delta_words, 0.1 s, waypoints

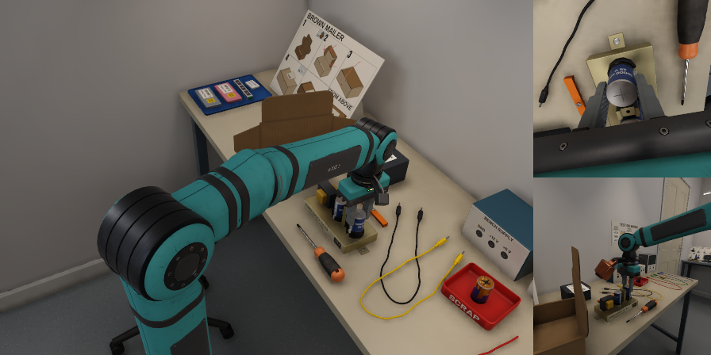R 220 820 810, 0 100 0, -88 0 -47, 34. Base. Camera 1703, 0 65 76, 100 0 0

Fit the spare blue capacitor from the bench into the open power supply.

R left 2 down 10 close 33
